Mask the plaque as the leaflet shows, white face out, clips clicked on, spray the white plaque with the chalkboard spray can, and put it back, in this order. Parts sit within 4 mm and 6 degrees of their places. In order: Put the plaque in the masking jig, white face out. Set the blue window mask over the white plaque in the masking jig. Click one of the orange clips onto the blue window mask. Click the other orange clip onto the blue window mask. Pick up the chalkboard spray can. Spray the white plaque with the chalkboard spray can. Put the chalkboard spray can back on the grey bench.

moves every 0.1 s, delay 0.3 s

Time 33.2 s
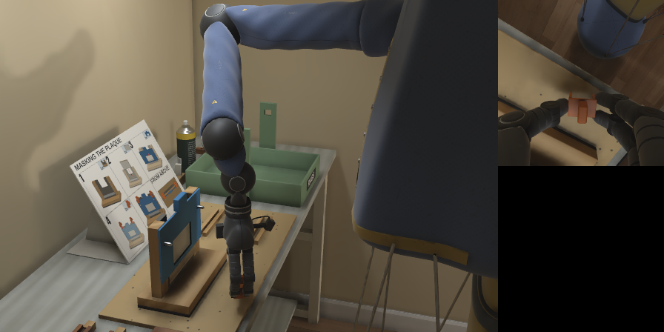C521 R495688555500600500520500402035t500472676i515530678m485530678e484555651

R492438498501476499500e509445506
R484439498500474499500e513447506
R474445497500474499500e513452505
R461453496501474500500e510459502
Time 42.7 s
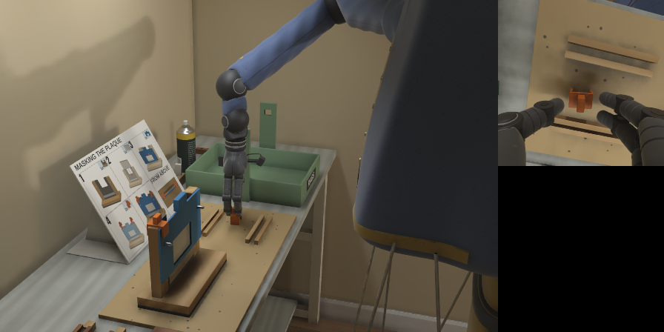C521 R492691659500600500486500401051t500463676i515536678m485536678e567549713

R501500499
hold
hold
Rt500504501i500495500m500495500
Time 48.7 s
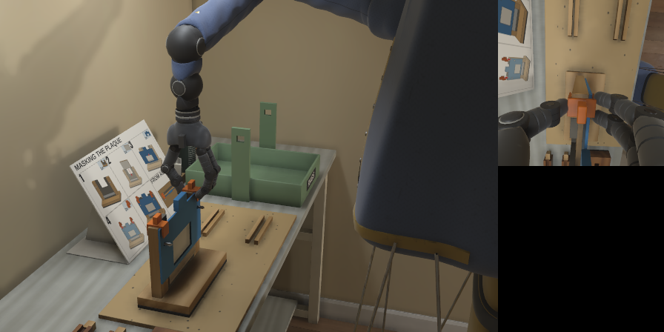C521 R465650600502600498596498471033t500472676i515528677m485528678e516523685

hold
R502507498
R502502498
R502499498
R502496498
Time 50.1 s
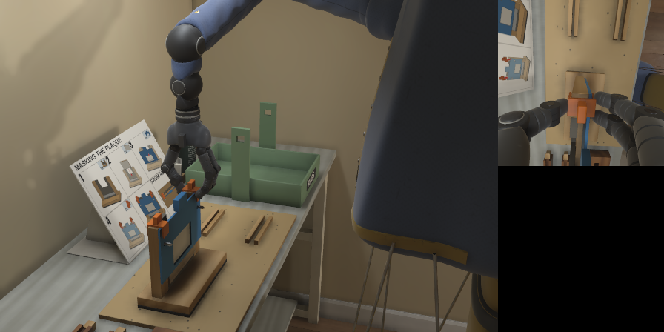C521 R465650600502600498596498471034t500472676i515528678m485528678e516523685

R500486499t500497500i500504500m500504500
R500478500t500488500i500512500m500512500e506485501
R500473504500501500500t500479500i500519500m500519500
R498479520500503500500m500517500
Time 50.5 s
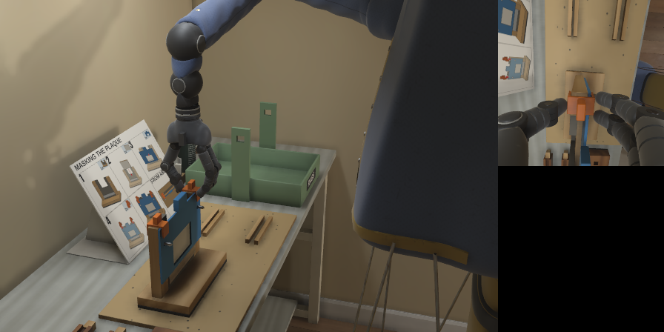C521 R465648600502600498596498471040t500468677i515531678m485531678e517522685

R495490539500505500500t500490500
R494496552500506500500i500504500
R494498555501507500500e532502521
R493498554501508500500e530500518
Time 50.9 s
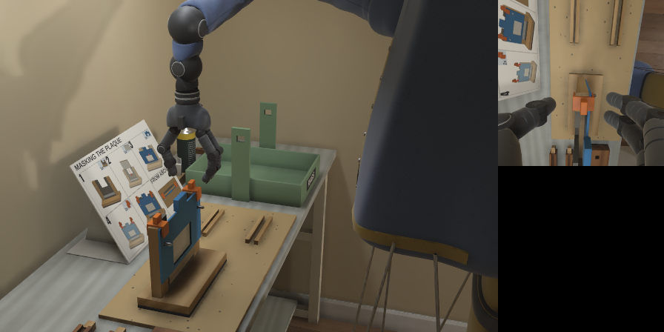C521 R464639603502600498595498469073t500451677i515547678m485547678e521516687

R493497552501508500500
R493497553501508501500
R494498554501509501500
R494498555501509500500e523504512
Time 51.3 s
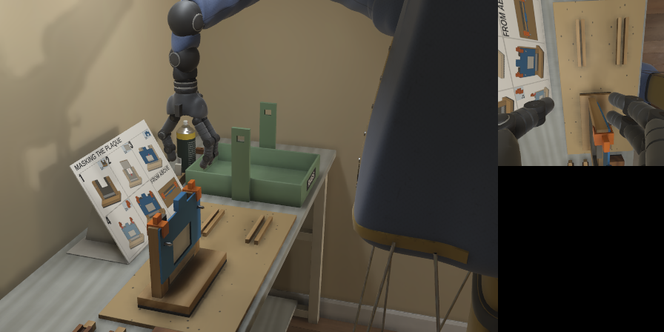C521 R461639629502600498591497459080t500448677i515550678m485551678e534517696

R494498555501509500500e519502509
R493498554501509501500e517504508
R494498553501510501500e517505508
R493497554502510500500
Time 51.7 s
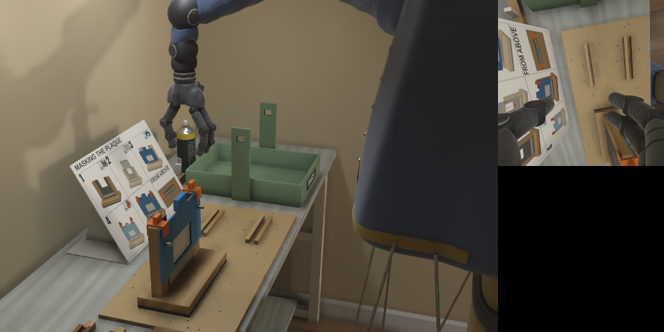C521 R458638652501600498585498448080t500448677i515550678m485551678e546519703

R493497554502510500500
R493497554501510501500
R494498554501509501500e505505503
R494498554501509500500e501503501
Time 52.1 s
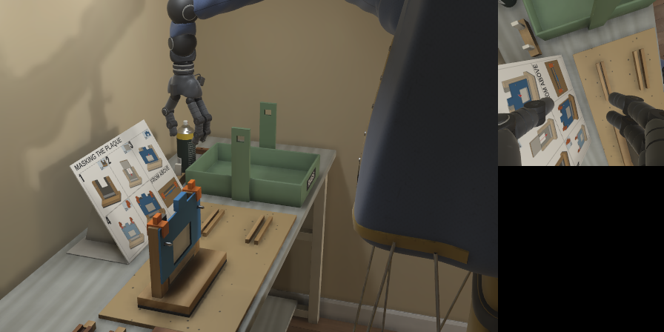C521 R455638676501600498577498436080t500448677i515550678m485551678e553520706

R493498554502510500500e496503499
R493497554502510500500e495505499
R493497554502509501500e492505498
R494498554501509501500e489506497
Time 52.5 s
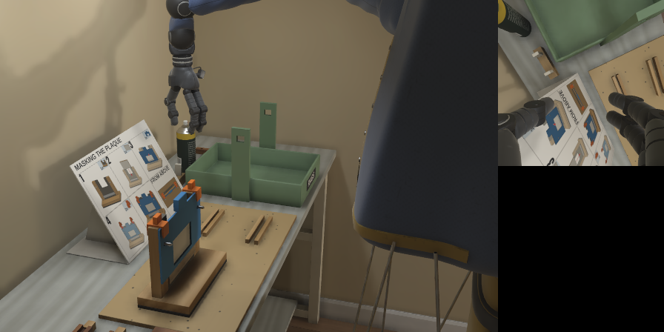C521 R452638699501600498567498426080t500448677i515550678m485551678e555521707

R494498554501509500500e484508495
R493497554502509500500e479508493
R493497553502509500500e476509491
R493499553502508500500e470511488
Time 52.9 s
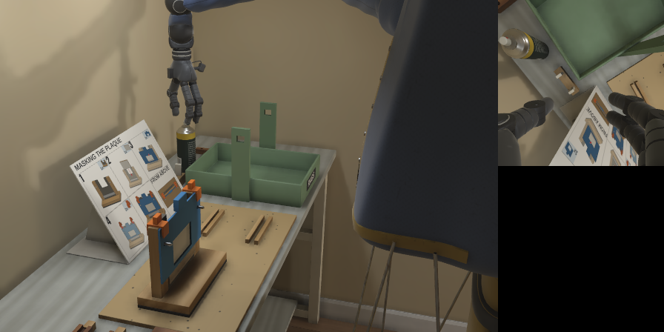C521 R449638723500600498557498418080t500448677i515550678m485551678e553522706

R493500553501508501500e463514485
R493500550502507501500
R495503544502506500500
R495506533502504500500
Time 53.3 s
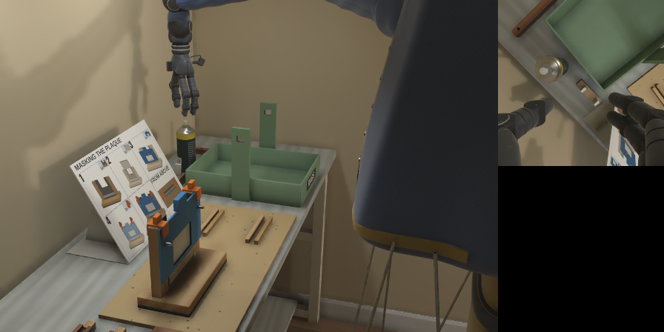C521 R446638746501600499546498411080t500448677i515550678m485551678e545525703

R496509522502503500500
R498509510
R500507501
R503504498
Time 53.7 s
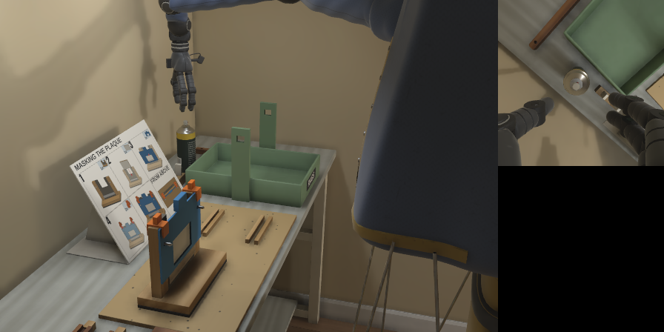C521 R443640764500600499539499408080t500448677i515550678m485551678e530531696

hold
hold
hold
R502499497500502500500
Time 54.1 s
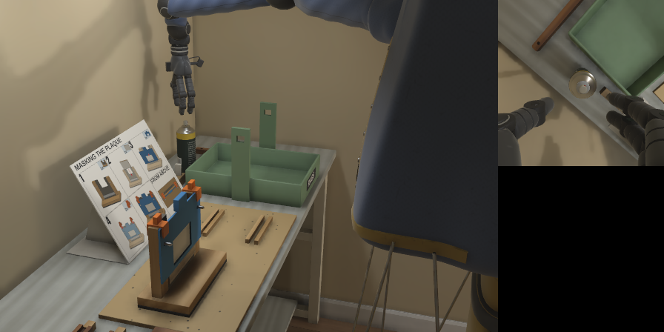C521 R443643766500600500538500408080t500448677i515550678m485551678e526535694

R503499497500504500500
R504498497500507500500
R505498497500510500500
R505498498500513500500
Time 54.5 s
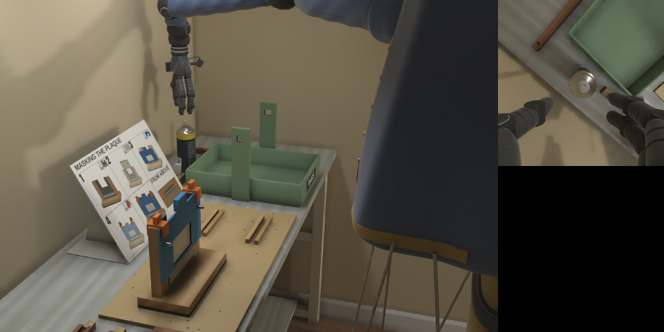C521 R442643766500600500537500407080t500448677i515550678m485551678e526535694

R505498498500515500500
R504498497500515500500
R505498497500514500500
R505499497500512500500
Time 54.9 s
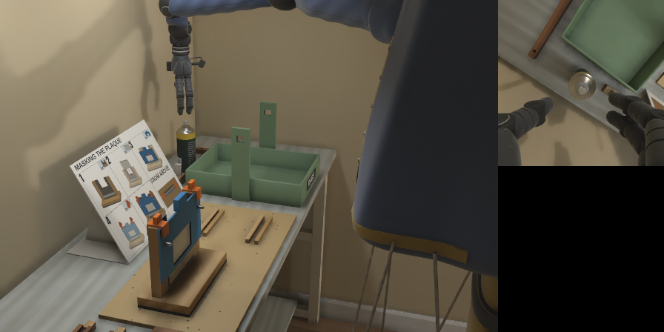C521 R443643766500600500522500402080t500448677i515550678m485551678e527536695

R504499498500510500500
R504499497500506500500
R503498497500504500500
hold
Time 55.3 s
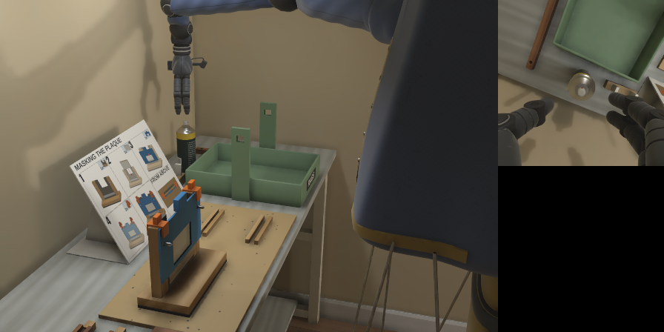C521 R444643766500600500504500400080t500448677i515550678m485551678e529537696

hold
hold
hold
hold
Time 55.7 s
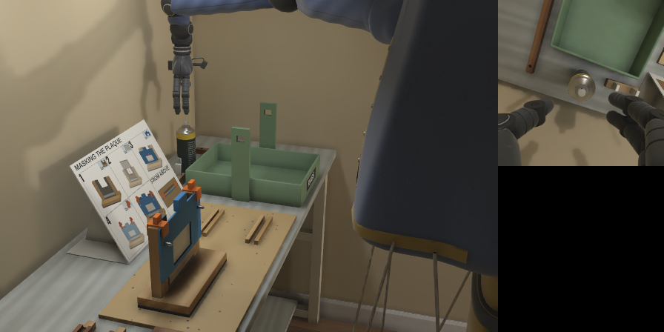C521 R445643767500600500497500400080t500448677i515550678m485551678e529537696

R504498496
R504498495
hold
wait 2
R502505497
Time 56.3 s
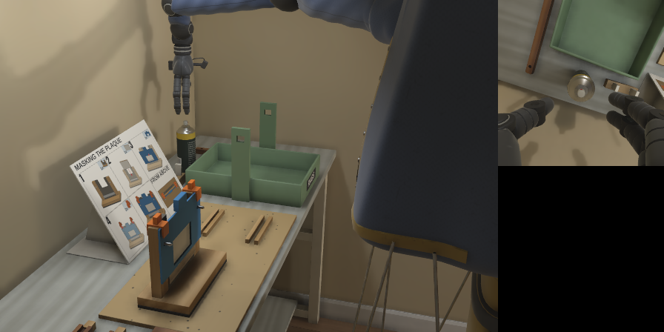C521 R445643766500600500497500400080t500448677i515550678m485551678e530537697

R502513498500499500500
R502521498
R502526498500499500500
R503533497
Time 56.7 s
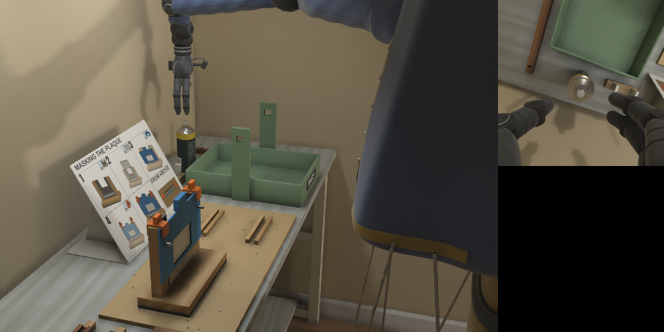C521 R445644766500600500497500400080t500448677i515550678m485551678e530537697

R502537497
R502540496
R502539496
R502537497
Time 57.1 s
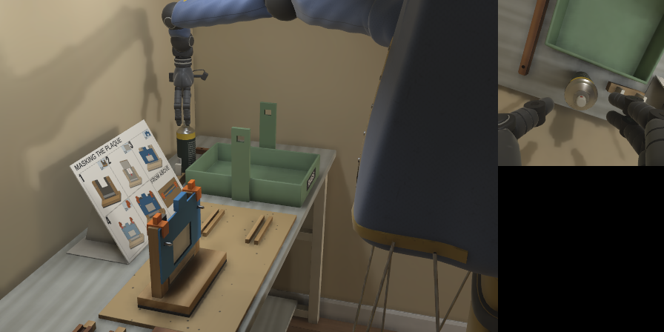C521 R445655766501600500499500400080t500448677i515550678m485551678e527545695

R502533497
R502527496e481530483
R504521497
R503513497
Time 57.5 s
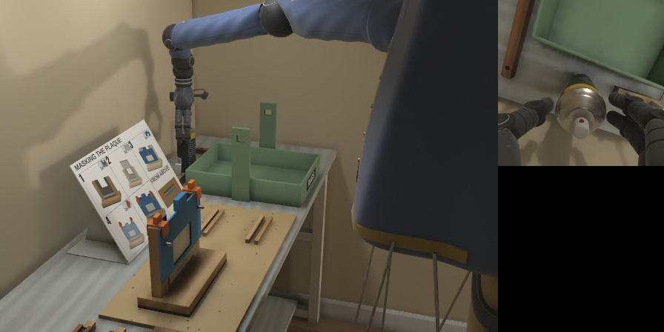C521 R445672766501600499499499400080t500448677i515550678m485551678e523556692

R503507496
R503502496
hold
hold
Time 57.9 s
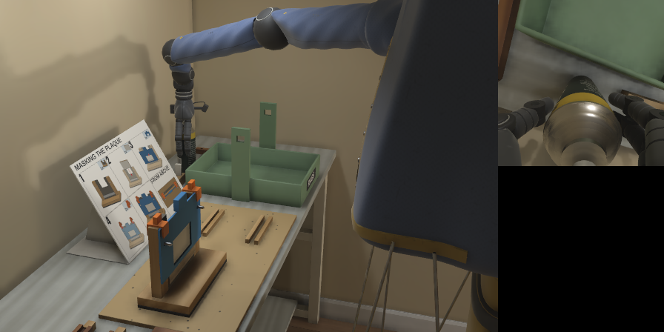C521 R445682766501600500499500400080t500448677i515550678m485551678e519564688

hold
hold
R505498495
R505497494
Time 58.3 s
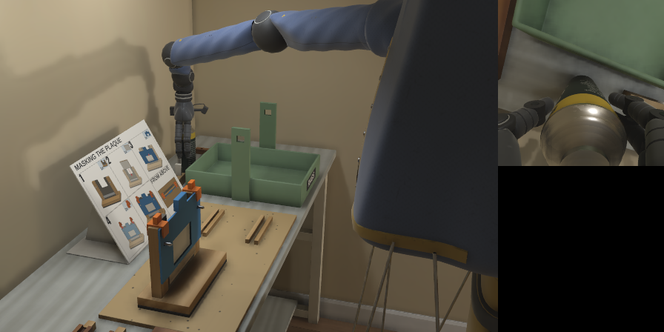C521 R445684767500600500499500400080t500448677i515550678m485551678e519565688

hold
hold
hold
hold
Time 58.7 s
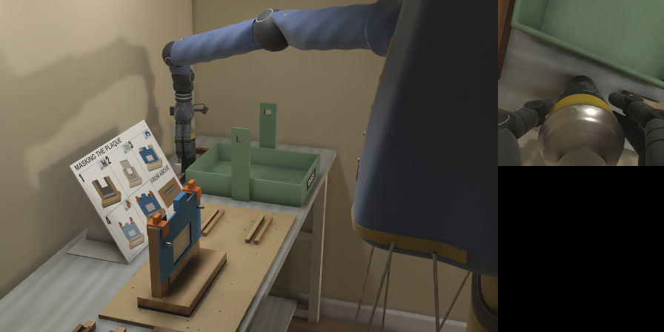C521 R445683766500600500499500400080t500448677i515550678m485551678e520564689

Rt500505500i500495500m500495500
hold
Rt500505500i500495500m500495500
Rt500505500i500495500m500495500
Rt500505500i500495500m500495500
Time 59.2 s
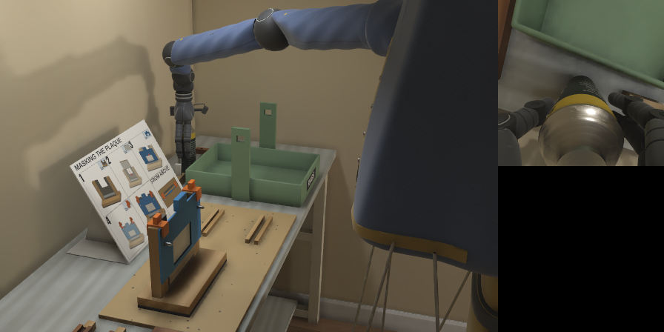C521 R445683766500600500499500400076t500450677i515549678m485549678e520564689

Rt500505500i500495500m500495500
Rt500505500i500495500m500495500
Rt500500499i500495500m500495500
Rt500499500i500499500m500495500
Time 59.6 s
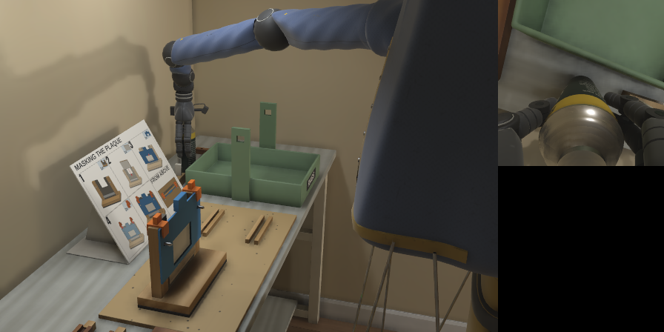C521 R445683766500600500499500400064t500456677i515543678m485543678e520564689

Rm500494500
Ri500501500m500494500
Rt500504499i500497499m500498499
Rt500511498i500492499m500494498
Rt500517497i500488498m500490497
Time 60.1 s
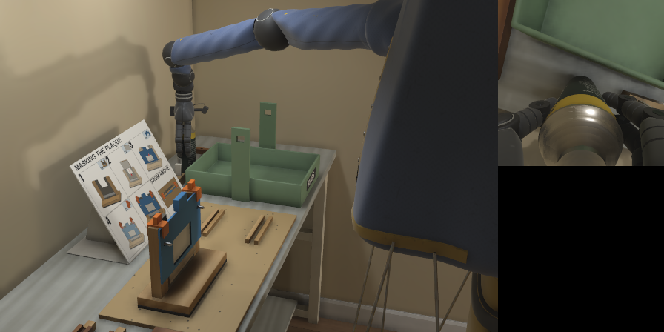C521 R445683766500600500499500400061t500456677i515540678m485538678e520564689

Rt500517497i500488498m500488498
R504497495t500517497i500487498m500487498
R505493495
R504488496m500487497
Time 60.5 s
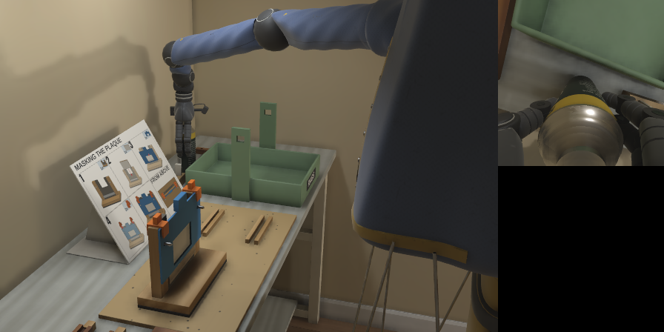C521 R445683766500600500499500400057t500458676i515539678m485536678e520564689

R504478497
R504470495500499500500
R505458495500497501500
R505449494500492501500
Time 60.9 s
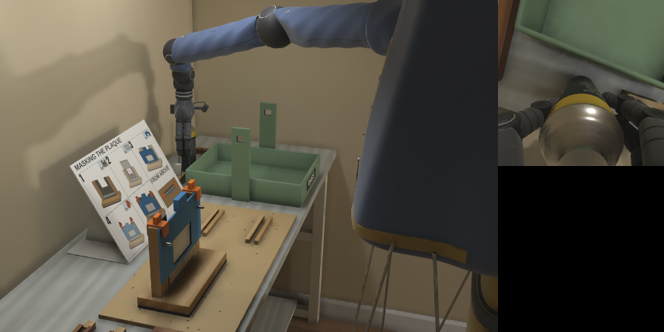C521 R445681766500600500499500400057t500458677i515539678m485536678e522562690

R506442488500488502500
R508437478499484502500
R511440468499482502500
R512450458499482502500
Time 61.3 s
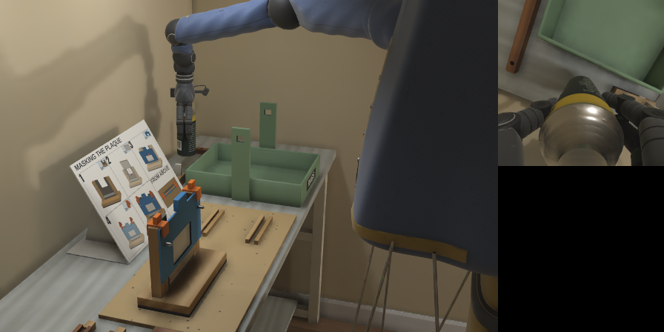C521 R445664765499600501507501400057t500458677i515539678m485536678e530550697

R514463450499482501500
R515475441498480501500
R517484434497479502500
R519492430497478502500
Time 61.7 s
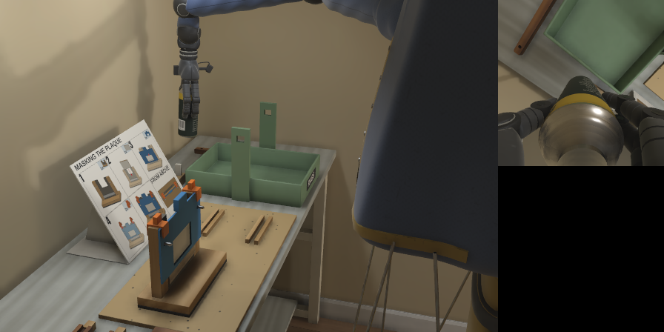C521 R449644754496600500528501404057t500458677i515539678m485536678e550533707

R519496429497476502500
R519499428497475502500e520501505
R518498428496475502500e517500504
R518498428496475501500e510500502
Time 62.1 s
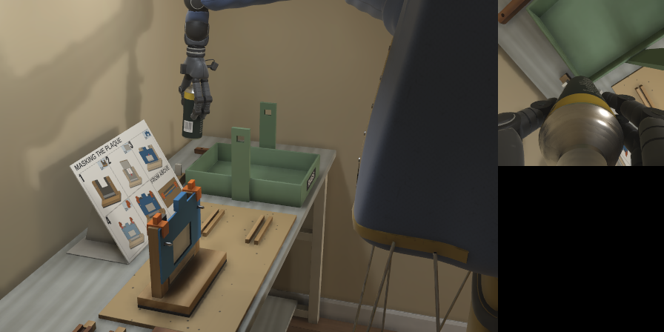C521 R457637725493600496558501419057t500458677i515539678m485536678e567528712

R518499428496475501500e505502501
R518500429495474501500e501502500
R518499429495474501500e499502500
R518498429495474500500e493502499
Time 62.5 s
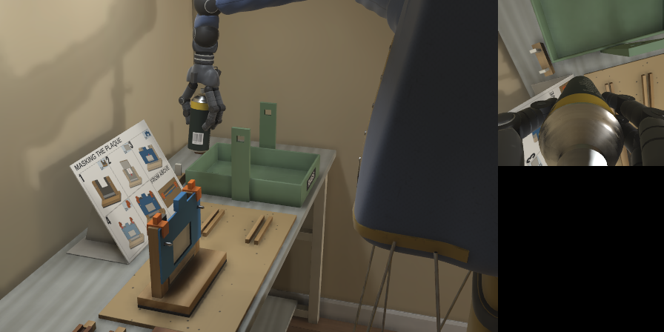C521 R465637696493599491583501444057t500458677i515539678m485536678e576528714

R517498428495473500500e486501497
R517499428495473500500e481498495
R517500428496474500500e479497495
R517499429496474499500e472499493
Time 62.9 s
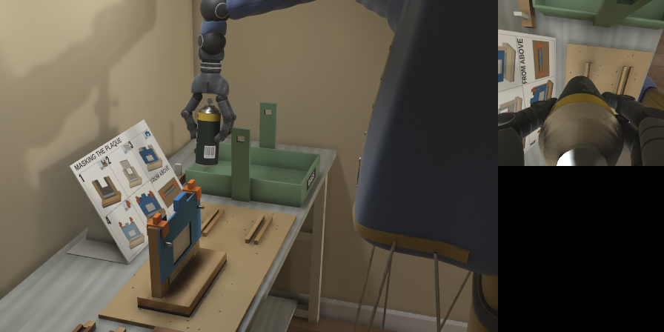C521 R472637667496599483598500478057t500458677i515539678m485536678e576528714

R518499429495474499500e468499490
R517499428495474498500e462497488
R517499428496474498500e456497485
R517499428496474498500e451499481
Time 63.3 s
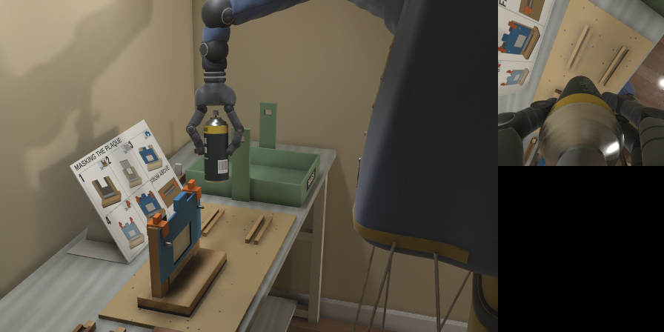C521 R480638638504598479599500516057t500458677i515539678m485536678e567526712

R517500428496475498500e449499478
R517500428496476497500e444499472
R517501427497477497500e440500467
R517506427497477497500e437503461
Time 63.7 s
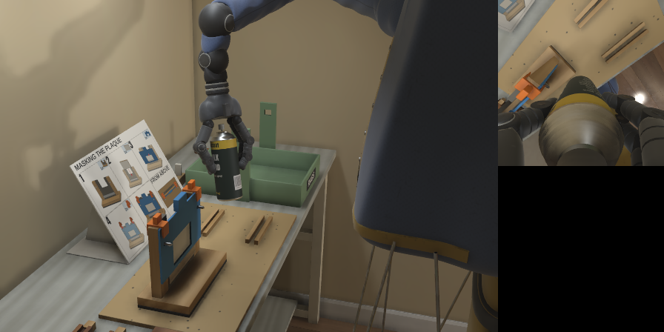C521 R487638609514596477586500551057t500458677i515539678m485536678e549524705

R516513430497478498500e438510457
R515527438497479497500e440522455
R512541449498480497500e445532457
R507551469498482498500e460537467
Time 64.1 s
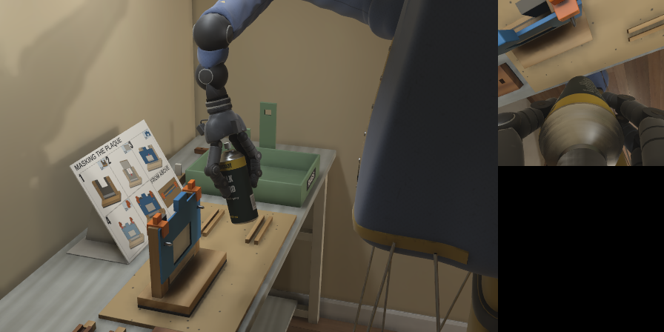C521 R495640580525595481565499576057t500458677i515539678m485536678e523523690

R502555486498484498500e473538476
R500550497498488499500
R500542499499491499500
R500531499500494500500
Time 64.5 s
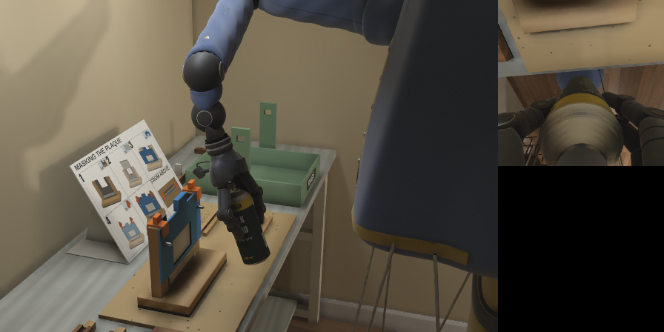C521 R499659563533593486541499591057t500458677i515539678m485536678e500534671

R500522498500496500500e494513493
R500512498
R500505499
hold
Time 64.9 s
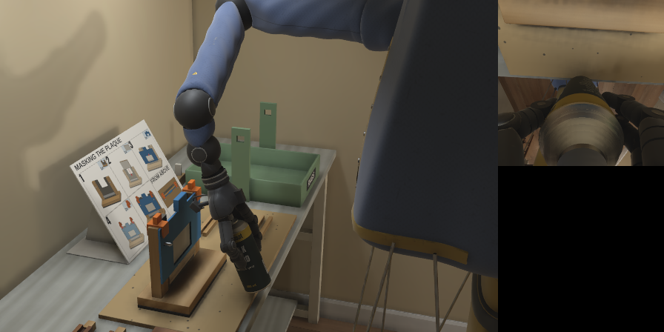C521 R499676563536593490529499596057t500458677i515539678m485536678e494547665

hold
hold
R500498498
hold
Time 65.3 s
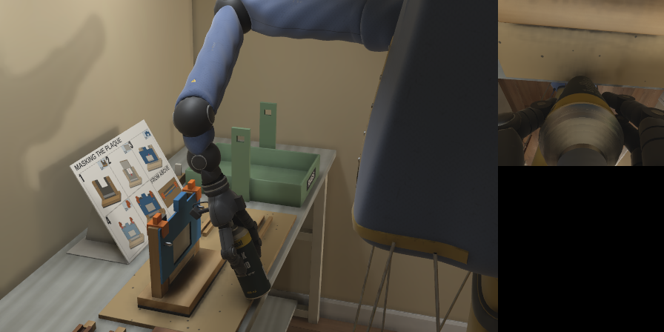C521 R499679563536593490528500596057t500458677i515539678m485536678e493549664

hold
R499499500
R498499501
hold
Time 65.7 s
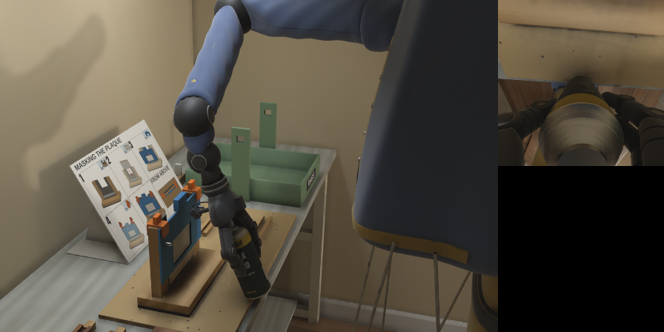C521 R499679563536593490529500596057t500458677i515539678m485536678e493549664

hold
hold
R501499498500496501500t500513498i500489498m500490498
R502502498500491501500t500511498i500491498m500492498
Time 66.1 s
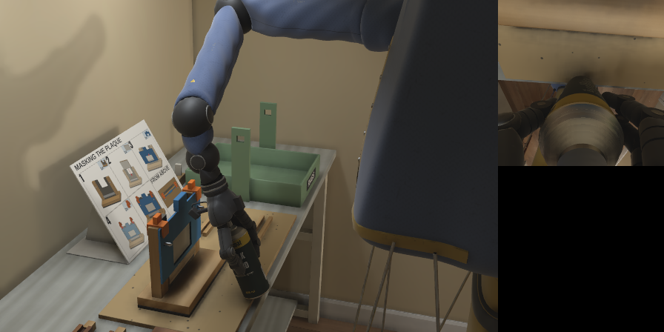C521 R499679563536593490529500596057t500458677i515539678m485536678e493549664

R502505498501490500500t500509498i500492498m500493498
R501509498501492500500t500508499i500493499m500494499
R500513499500495500500t500508499i500494499m500495499
R501515500500499500500t500507500i500495500m500496500
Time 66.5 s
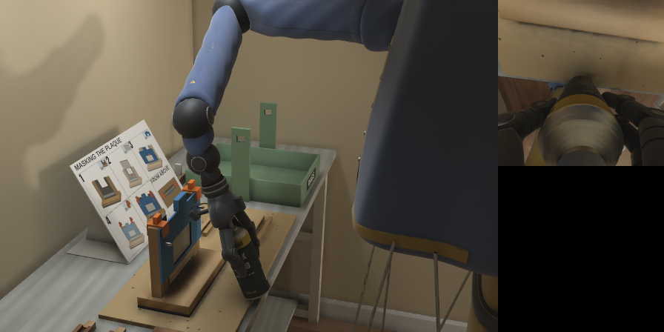C521 R499679563536593492521500598057t500458677i515539678m485536678e492548662

R502512500500505500500t500507499m500494499
R503509500501510500500t500507499i500496500m500494499
R504509500501513500500
R504509500500513500500
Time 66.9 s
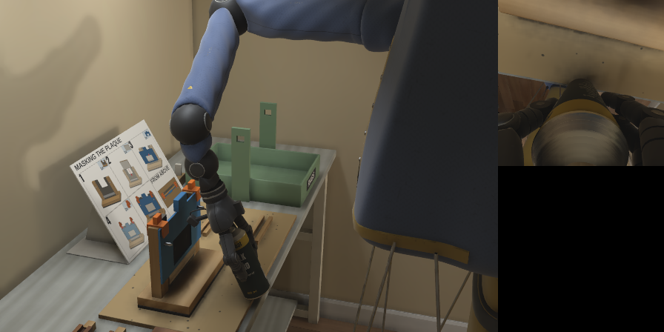C521 R498682563537593494516500599058t500457677i515538678m485538678e490549659

R503509499500513500500t500507499
R503508499500513499500t500506499
R504503499e507505508
R504497499500503500500i500497499
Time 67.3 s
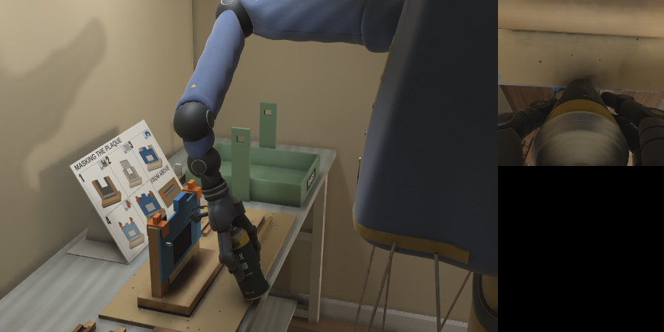C521 R498682563535593488533500594058t500457677i515538678m485538678e494552664

R503494498
R502492498
R502494499
Ri500496499m500496499
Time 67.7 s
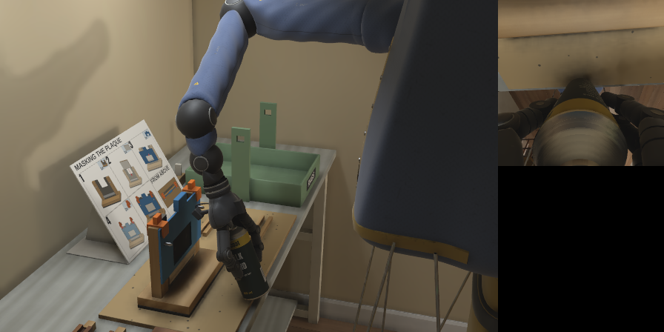C521 R499681563534593485541500591059t500456677i515538678m485537678e496552668

hold
hold
R500498498t500510499i500493499m500492499
Rt500516497i500488498m500488498
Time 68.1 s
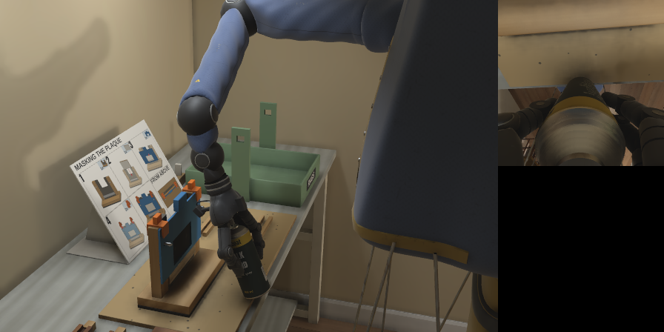C521 R499680563534593485542500591059t500456677i515539678m485537678e497551669

Rt500518496i500487497m500487497
R500496499m500487497
R500491499
R500484499500501500500
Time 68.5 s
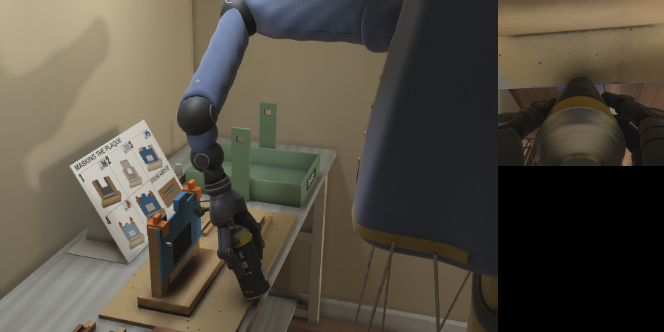C521 R499680563534593485542499591057t500457677i515538678m485537678e497551668

R501475500500503500500
R501466502501505500500
R499457508501508501500e518470519
R496450516501511502500e528464526
